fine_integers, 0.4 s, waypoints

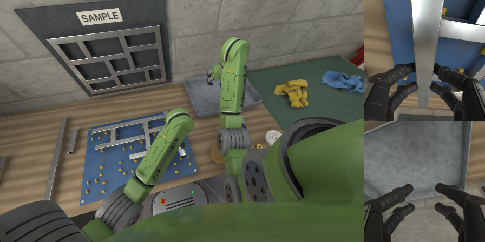R 585 -335 178, 44 -13 -89, 27 96 0, 35, tips 18 -25 146, 18 26 146, -18 25 146, -18 -25 146. L 411 -54 66, 39 5 -92, -12 99 0, 19, tips 18 17 146, 18 -18 146, -18 -18 146, -18 17 146. Base. Camera 99 -19 666, 51 -13 -85, -25 -97 0
58465,-33524,17759,3706,26481,-903,3464,1828,-2504,14623,1842,2560,14612,-1842,2518,14630,-1842,-2523,14605,41130,-5422,6583,-1647,27335,397,1905,1808,1728,14592,1842,-1777,14565,-1842,-1765,14595,-1842,1735,14580,0,0,0

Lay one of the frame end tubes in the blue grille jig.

58457,-33538,17759,3702,26474,-909,3423,1828,-2511,14621,1842,2486,14599,-1842,2557,14619,-1842,-2532,14599,39303,-8375,6328,33,27416,-60,457,1808,28,13892,1842,512,13574,-1842,834,13395,-1842,-666,13482,15,18,-1
